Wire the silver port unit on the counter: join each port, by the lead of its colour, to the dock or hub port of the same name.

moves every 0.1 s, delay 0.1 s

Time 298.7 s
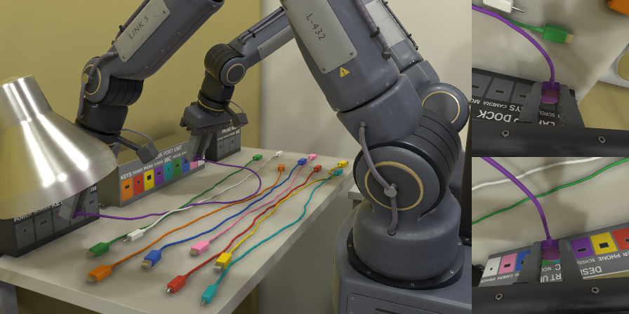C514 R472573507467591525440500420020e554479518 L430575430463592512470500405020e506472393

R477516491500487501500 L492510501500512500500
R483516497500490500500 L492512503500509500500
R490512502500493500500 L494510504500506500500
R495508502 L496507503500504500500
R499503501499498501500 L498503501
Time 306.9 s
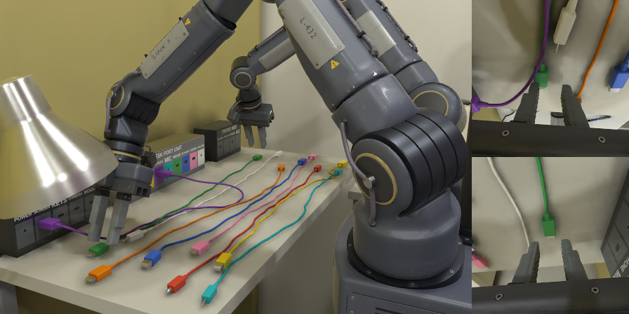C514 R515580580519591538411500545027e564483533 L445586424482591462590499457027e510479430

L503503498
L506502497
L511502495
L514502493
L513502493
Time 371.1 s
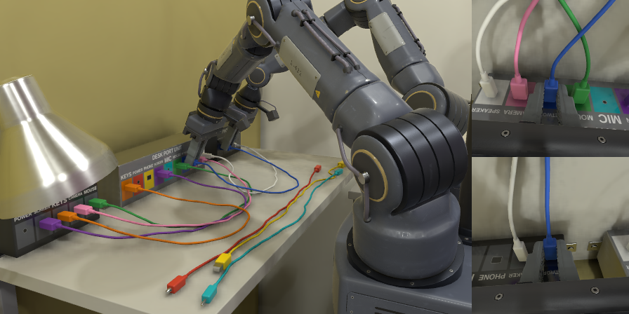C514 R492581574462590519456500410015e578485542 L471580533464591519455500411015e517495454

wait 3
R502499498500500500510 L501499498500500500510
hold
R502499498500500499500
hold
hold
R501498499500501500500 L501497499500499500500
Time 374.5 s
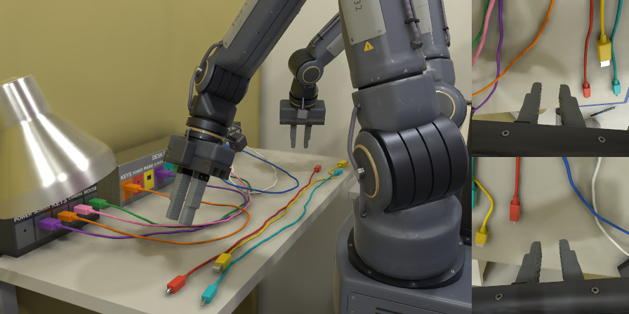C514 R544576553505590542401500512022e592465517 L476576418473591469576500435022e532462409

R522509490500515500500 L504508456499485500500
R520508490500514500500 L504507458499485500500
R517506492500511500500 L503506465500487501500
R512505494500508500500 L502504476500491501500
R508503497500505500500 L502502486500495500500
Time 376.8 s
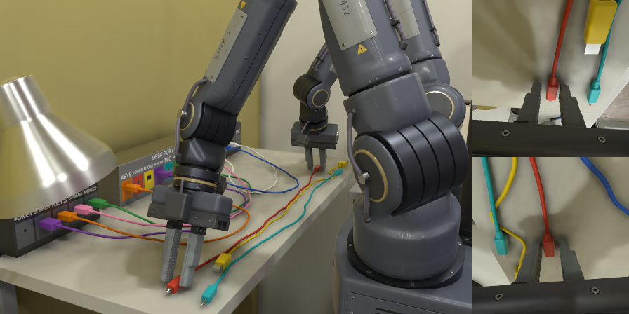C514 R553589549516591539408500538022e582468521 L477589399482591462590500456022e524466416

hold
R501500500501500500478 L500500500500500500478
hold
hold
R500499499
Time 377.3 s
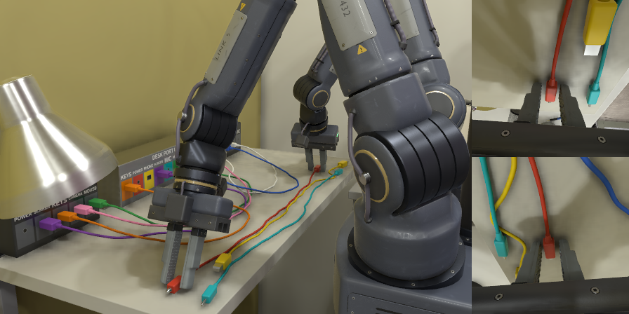C514 R553589549516590539408500538022e582468521 L477589399482591462590500456020e523466416

hold
hold
R501498499500499500500 L501499499500501500500
R501494499500497500500 L501494499500503500500
R500488499500495500500 L500489499500505500500
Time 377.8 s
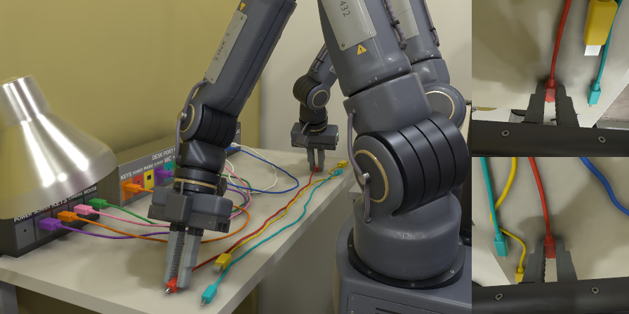C514 R553588549516590540407500536012e583468521 L477588399481591462589500454012e524466415

R495481496500491500500 L497482500500510501500
R487477492500487500500 L492477503500514501500
R476479484500485500500 L485479506500517500500
R465483477500484500500 L478484507500518500500
R458487472500483500500 L474489509500519500500
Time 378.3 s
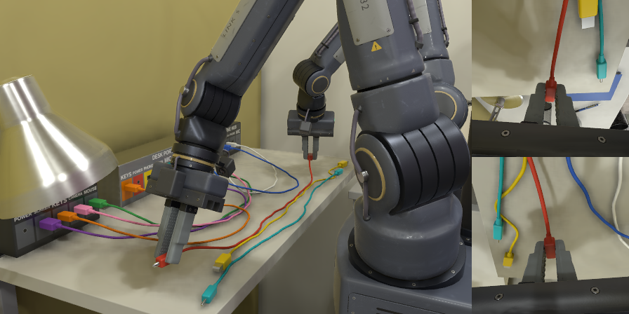C514 R543579543507591542401500515012e589465517 L471579401472591468575500434012e529462404

R455489470500483500500 L472491510500519500500
R454489468500482501500 L472491511500520500500
R455489468500483501500 L473491510500519500500
R453489468499482500500 L473491511500519501500
R454491469499483500500 L473492511500519501500
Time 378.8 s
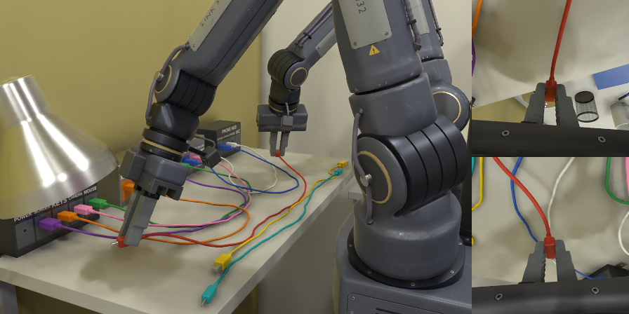C514 R519573528494591542401500484012e579466514 L457575407463591479549500413012e526462399

R454492469500483500500 L474494511500519500500
R455494468500482501500 L476496510501519500500
R456497469500482501500 L477498510501519500500
R457500470500481501500 L478499510500519500500
R456503470500481500500e470513497 L478501510500519500500
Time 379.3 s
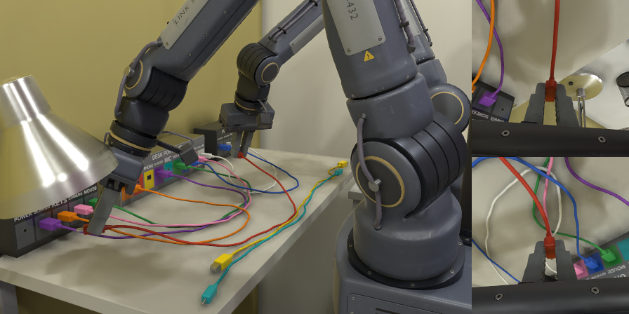C514 R496571512481591538411500454012e565470511 L444573412458591493517500401012e519465394

R456504470500481500500e469515498 L478501510500519500500
R456503470500481500500 L479500510500520501500
R456503470500481501500 L479500510501520501500
R456503469499481501500 L479501510501519500500
R457503470499481501500 L479501509500519500500
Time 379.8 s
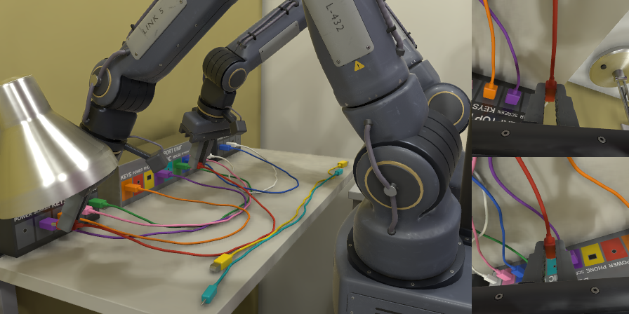C514 R473573496470591529432501427012e550478509 L432574418458591508483501402012e510469388

R461505474500482501500 L481503510500518500500
R467508481500485501500 L483505509500516500500
R475511490500488500500 L485510509500513500500
R482513498500491500500 L488512508500510501500
R489511502500494501500 L492511506500506501500
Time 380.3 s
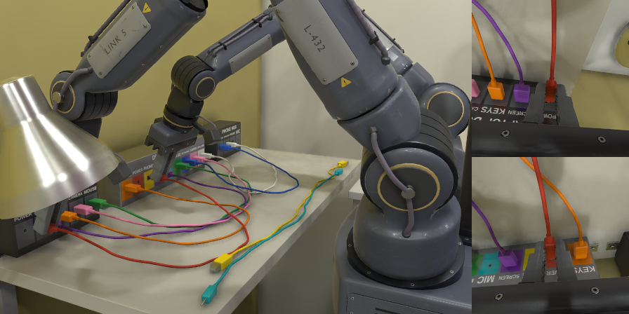C514 R456578488464591520452501412012e539487507 L423578422462591518458500409012e501477384

R495507502500496501500 L496507503500503500500
R499503502 L499503502500502500500
hold
hold
hold
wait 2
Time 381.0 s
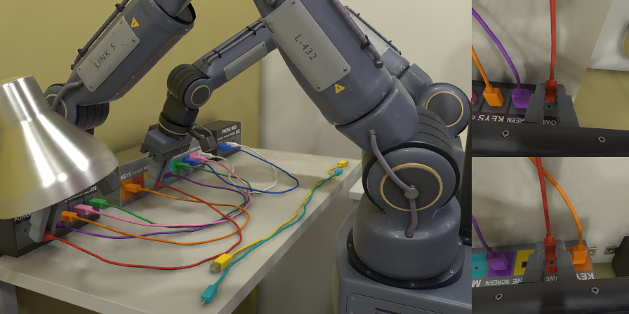C514 R454581488462591519455500411012e538488508 L421581423462591519455500411012e498478384

R502499502 L501498501
L502498501
hold
R502499500
hold
R501499500
R500499501 L499499501
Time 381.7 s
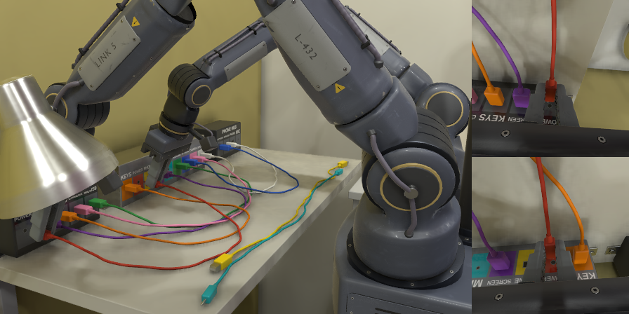C514 R455580489462591519455500411012e538488508 L421580423462591519455500411012e499478384

R498500501 L498499501
R496500502 L496499502
R494500503 L494499503
R493499505 L493500504
R493499505 L492499505
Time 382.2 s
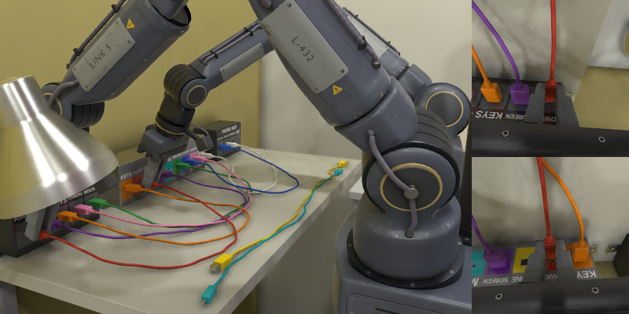C514 R452581490462591519455500411012e537490508 L418581424462591519455500411012e497480385

R494499504 L494499505
R493499504 L493498505
R494499504500500502500
hold
hold
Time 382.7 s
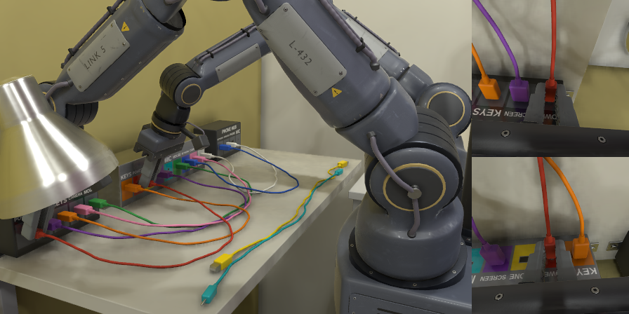C514 R451581490463591519455500411012e536491508 L418580425464591519455500411012e495481386

R491499506501500503500 L491499505501500503500
R487499508502500504500 L488499507502500504500
R484499509e496506501 L486499508502500505500
R483498510502500505500e496506501 L486498508
R482498511 L484498509502500504500
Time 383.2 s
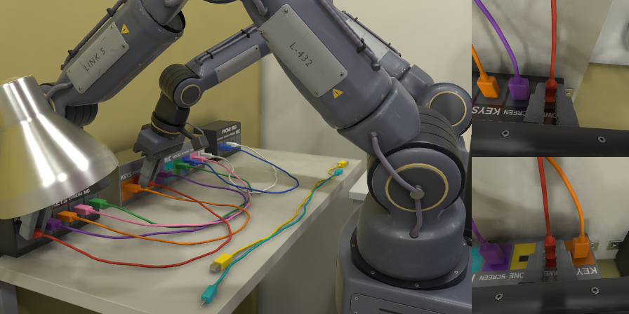C514 R450581491463591519455501411012e535493508 L417581425462591519455500411012e494482386

R481498511502500506500 L483498509
L483498509502500505500
R485498508 L484498508
R489498507501500504500 L488498506501500504500
R494498504500500503500 L493498504501500502500
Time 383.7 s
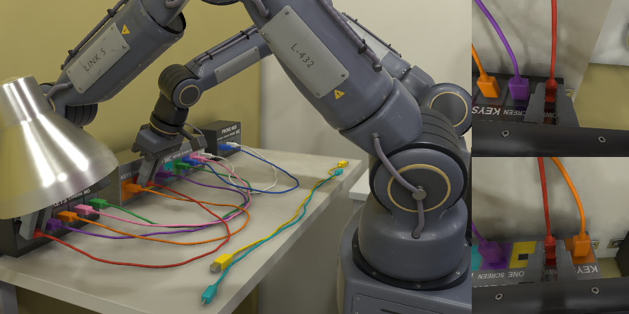C514 R450581491462591520455501411012e535493509 L417581425462591519455500411012e494482386

R498499502500500501500 L497498502500500501500
R502499500500500500500 L501499500
R503499500 L502499500500500501500
R503499500 L502499500500500500500
R503499500499501500500
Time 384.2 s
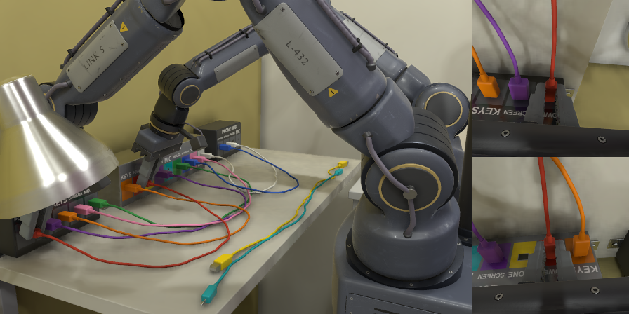C514 R450581491462591519455500411012e536492509 L417581425463591519455500411012e495481386

hold
hold
hold
hold
R502499500500500500500
hold
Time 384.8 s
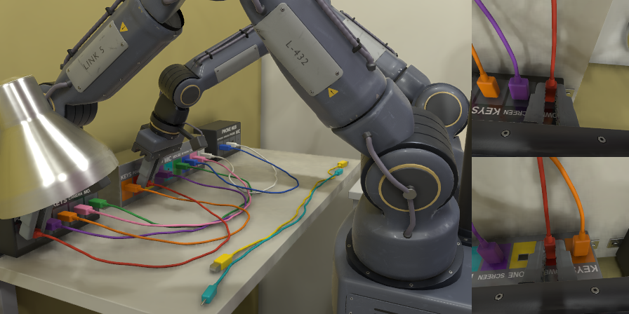C514 R450581491462591519455500411012e536491509 L417581425462591519455500411012e496481386

hold
hold
R502499500
hold
hold
hold
R502499500500500500510 L503499499500500500510
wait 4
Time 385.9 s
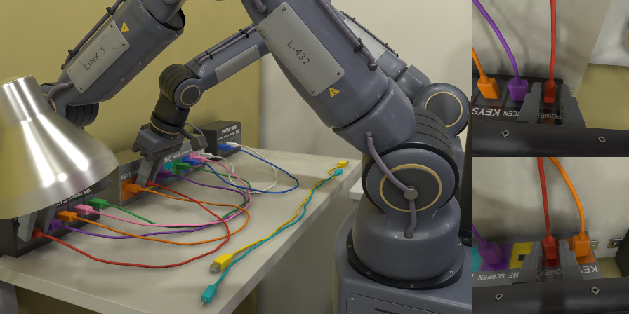C514 R450581491462591519455500411022e536491509 L417581425462591519455500411022e496481385

L501499501
R501499501 L502498501
R504495499500502500500 L503494500500498500500
R508490499500505500500 L504490498500495500500
R513483500500509500500 L508484495500491500500
R519481504500512500500 L512481494500487500500
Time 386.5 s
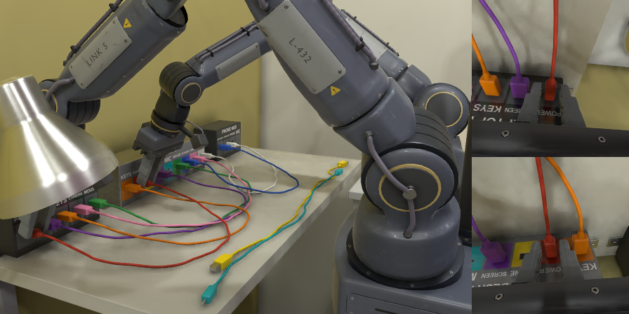C514 R452578491463591521451500413022e538489507 L418578424462591518459500409022e499478386

R528483510500516500500 L517482492500484500500
R537488517500518500500 L521487491499482500500
R543491522500519500500 L524491489499481500500
R545493525500520500500 L525493489500480500500
R546494525500520499500 L525494489500480500500
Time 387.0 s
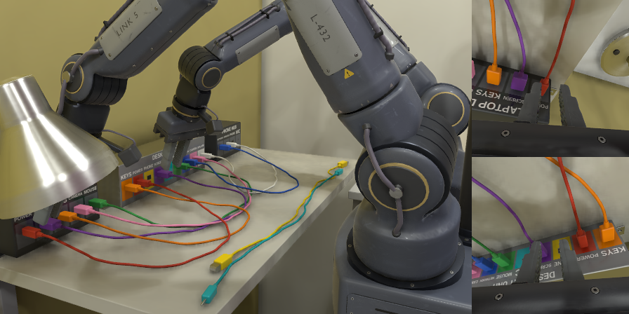C514 R468572498471591531427500431022e549478507 L427571419458591505488500401022e510470391

R547495524500520499500e526485507 L526495489500480500500
R549496524500520500500e527486508 L528496488499480500500
R551499524500520500500 L530498487499480500500
R554501525500520500500 L533500486500480500500
R554503524500520499500 L534502485500480500500
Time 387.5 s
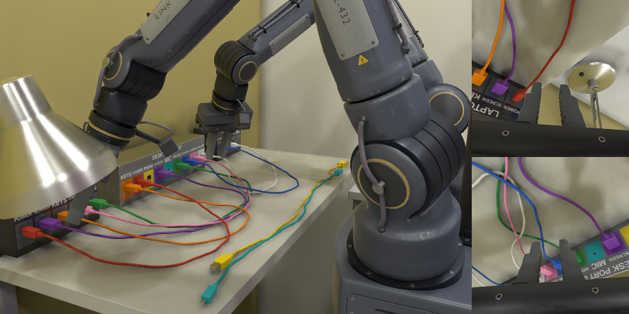C514 R493570510483591539408499461022e564470511 L441570413459591490523500403022e520464395

R554503523500520499500 L535503484500479500500
R553503523500519499500 L536504484500480500500
R553503523500519500500 L536503485500480500500
R554504523500520500500 L536503485500480500500
R555504523500521500500 L536504485500479500500
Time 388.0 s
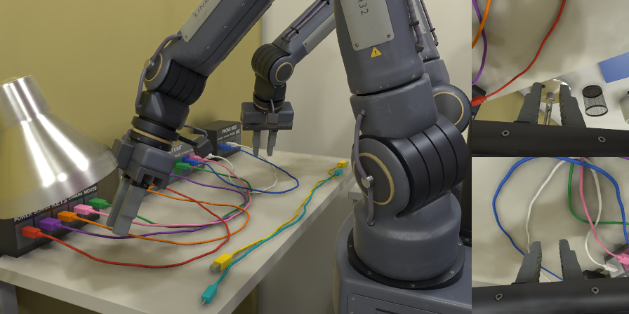C514 R520572522497591542400500495022e579465513 L459572405465591477556500417022e529461395

R553505522500520499500 L536505485500480500500
R549506520500519499500 L533506486500480500500
R547508519500520499500 L532508486499480500500
R546509519501520500500 L531509487499480500500
R545509519501520500500 L530510487500480500500
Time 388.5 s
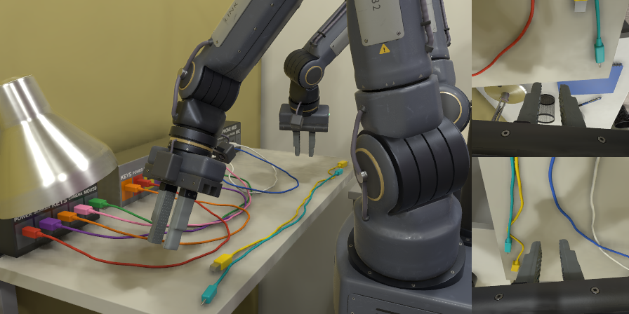C514 R546575533513591540405500531022e591464514 L476575398475590465581500442022e533460396

R543509517500519500500 L528509488501481500500
R540508515500518500500 L527509489500482500500
R530506511500513500500 L521506492500487500500
R518504507500508500500 L513504495500492499500
R509501503 L506502497500496499500
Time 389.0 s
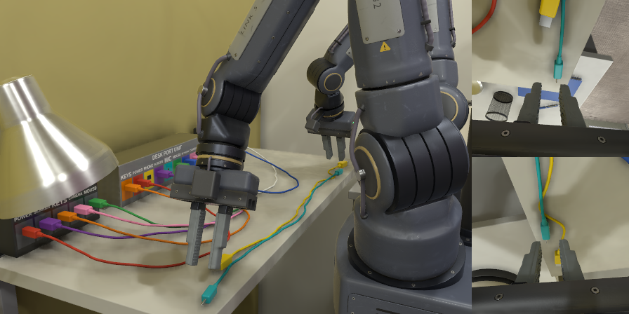C514 R564580541523591535417500556022e597464515 L489579393486591460595500468022e534460398

hold
R501499499
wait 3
R500500499
R500500498 L500500499
hold
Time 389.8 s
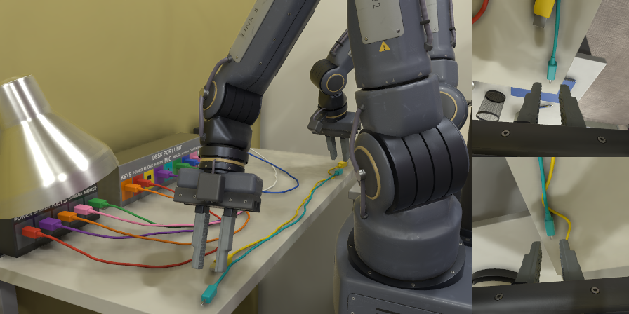C514 R566580541524591534418500558022e597464515 L489580393488591459595500470022e533460399

hold
hold
R501501500498500497491
R500503501496500493500
R500505502493499489500
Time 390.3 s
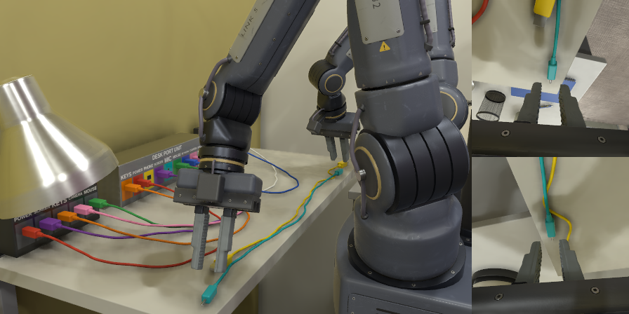C514 R566581541528591532419505558017e594464516 L489580393488591459595500470022e533460399

R500507502491499486500
R500508502489499485500
R500508502489499485500
R500508502491499487500
R500508501493499490500
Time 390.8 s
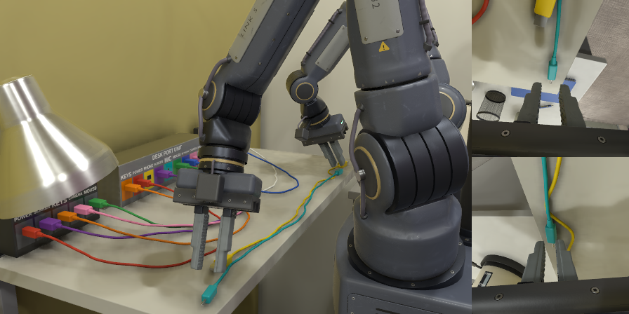C514 R565585543550585517423535553013e578470522 L489580393488591459595500470022e533460399

R500508500496499494500
R500507500
R500503501
R498502502
R494502505
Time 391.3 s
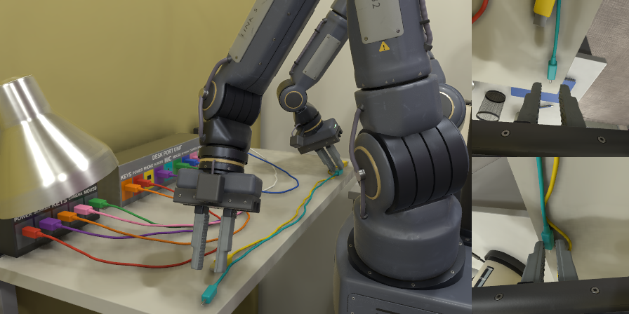C514 R565587543555582514425542551014e573473524 L489580393488591459595500470022e533460399

R491502507
R491502506
R494501504
R496500503502499503500
R498499502503499506500
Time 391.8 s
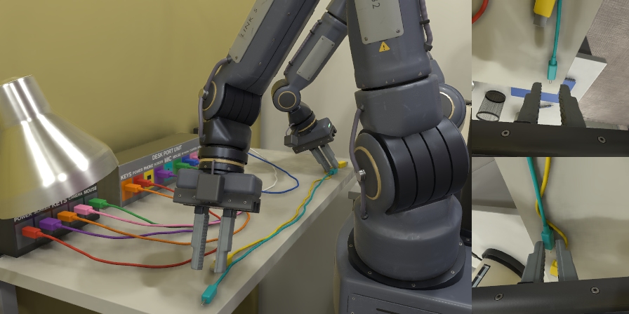C514 R561587545555582515424542550014e571474525 L489580393488591459595500470022e533460399

R498496501506498509500
R499492501508497512508
R500489499509497514500
R503488497509497515500
R504488494509497515500
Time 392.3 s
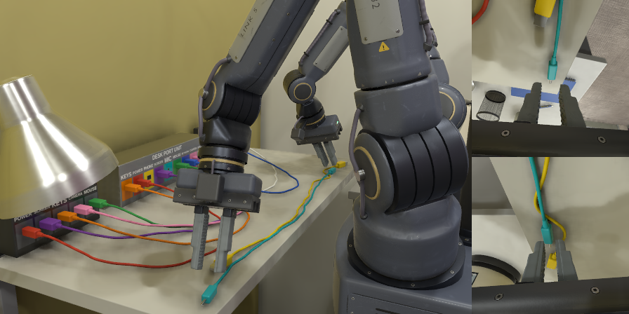C514 R561583545536589528416518551021e584467519 L489580393488591459595500470022e533460399

R505490492508497514500
R505492493506498510500
R504495495503499506500
R502498498501499503500
R501499499
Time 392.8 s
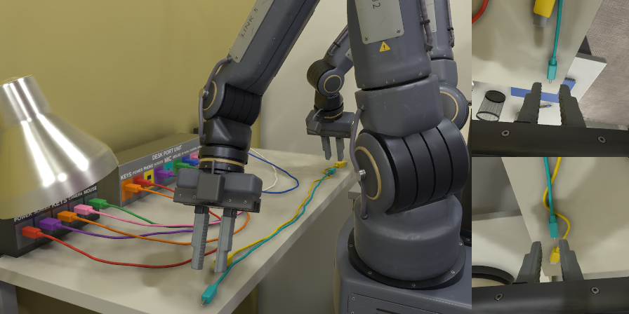C514 R563580543521591537412500548021e596464514 L489580393488591459595500470022e533460399

hold
hold
R501505500 L501505499
R500510501500501500500 L502511499
R500517501 L502517499
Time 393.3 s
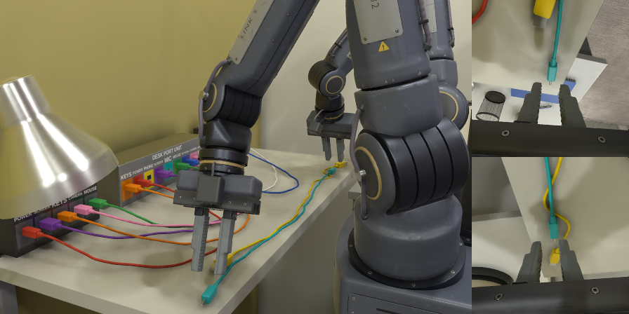C514 R563582543521591537413500549021e594464515 L489582393487591459595500470022e532461402

R499520502 L501520499
R500516500 L501517499
R500509500 L501510499
hold
R501501499
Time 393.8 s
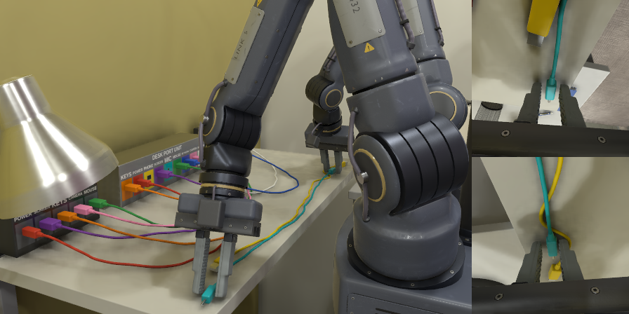C514 R562589544521591536413500549021e586466518 L489589392487590459595500470022e527464411

Re500501503
R501500499501500500479 L500500500501500500478
hold
hold
hold
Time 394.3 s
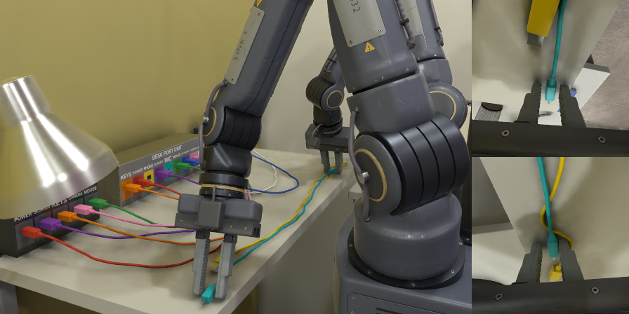C514 R562589543521590537413500549014e586466519 L489589393488591460595500470022e527464411

hold
hold
R500496500500499500500 L501496499500501501500
R500492500500496500500 L500491499500503501500
R499486501500492500500 L500485503500508500500
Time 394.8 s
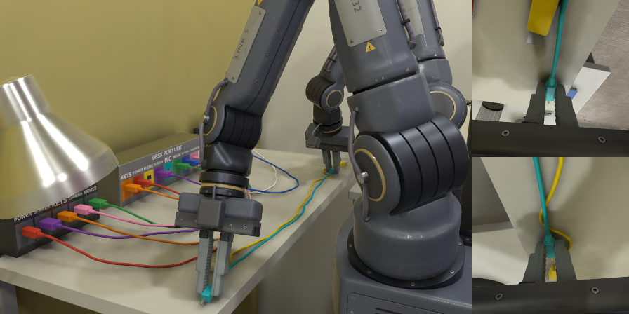C514 R562588544520590538412500547011e587466518 L489588393486591460595501468011e528463409

R497480504500489500500 L498479510500513500500
R491479509500486500500 L496478521500516500500
R486482516500483500500 L494481535500518500500
R481486521500482500500 L493485547499519500500
R479489525500482500500 L492488554499520500500
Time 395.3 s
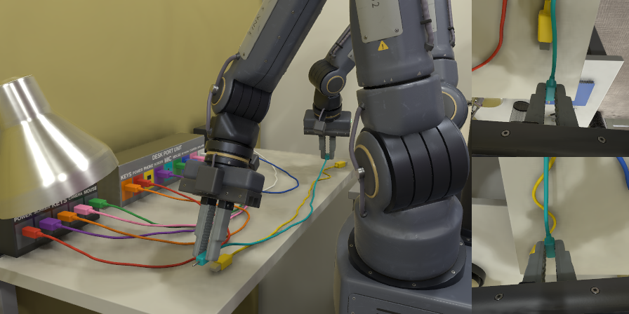C514 R557579550510591541403500523011e597464515 L487578406476591465582500443011e536460401

R478490526500482500500 L492489556500519500500
R477492525501482500500 L492490555501519500500
R477492524501482501500 L493490554501519500500
R477491524500481501500 L493491555501519500500
R478492525500482500500 L493491554501519500500
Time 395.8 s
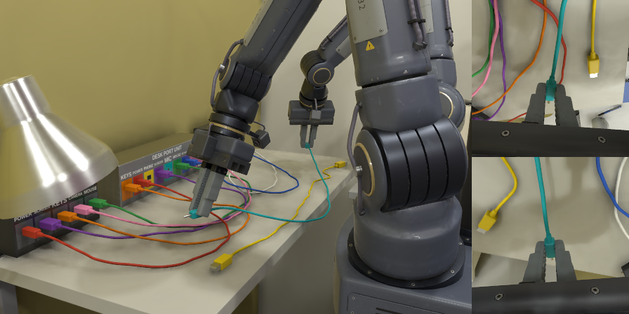C514 R545575563496591542400500491011e596465517 L482573435466591475558500419011e537461410

R478493525500482500500 L492491555500520500500
R478495523501482500500 L492494553500519500500
R479496522501481500500 L493498552501519500500
R480499520500481500500 L493501549501519500500
R481499519500482501500 L493502548501519500500
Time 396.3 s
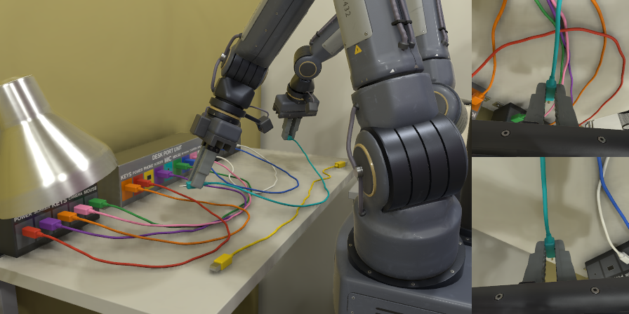C514 R533573575483591539409500459011e593467522 L478571463459591488527500404011e534465421

R481500519500482501500 L493502547500519500500
R480500520501481500500 L494503549501520500500
R481500519501482500500 L494503548501519500500
R481500519500482500500 L494502547501519500500
R481500519500482500500 L494502547500519500500
